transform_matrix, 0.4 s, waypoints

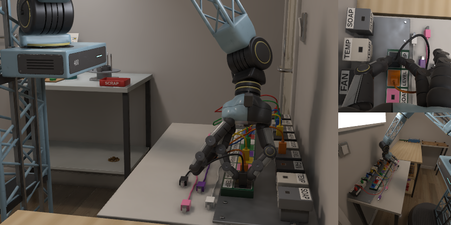R 674 -348 52, -1 -51 -86, -100 3 0, 12, tips 0 -17 175, 30 105 171, 0 17 177, -30 110 169. Base. Camera 673 -1274 394, -17 96 -22, 98 18 0
matrix: -0.027 -1.000 -0.011 0.674 -0.862 0.029 -0.506 -0.348 0.506 -0.004 -0.862 0.052; gripper: 0.012; thumb: 0.000 -0.017 0.175; index: 0.030 0.105 0.171; middle: 0.000 0.017 0.177; ring: -0.030 0.110 0.169
base: 0.000 0.000 0.000

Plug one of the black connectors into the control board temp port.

matrix: -0.028 -1.000 -0.008 0.674 -0.862 0.028 -0.506 -0.348 0.506 -0.007 -0.862 0.052; gripper: 0.027; thumb: 0.000 -0.026 0.176; index: 0.030 0.124 0.157; middle: 0.000 0.023 0.178; ring: -0.030 0.124 0.157
